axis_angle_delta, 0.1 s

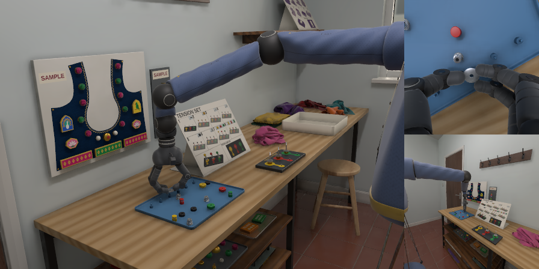R 880 31 31, 0 0 -100, 59 81 0, 15, tips 0 -22 158, 15 15 160, -15 15 160. Camera 3 915 581, 61 -75 -26, -78 -62 -4

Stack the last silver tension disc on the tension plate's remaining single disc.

position: -0.2 -0.8 2.7; rotation: 0.09 0.27 0.96 0.5; gripper: 0.0; thumb: 0.0 0.3 0.0; index: 0.0 -0.2 -0.1; middle: 0.0 -0.2 -0.1
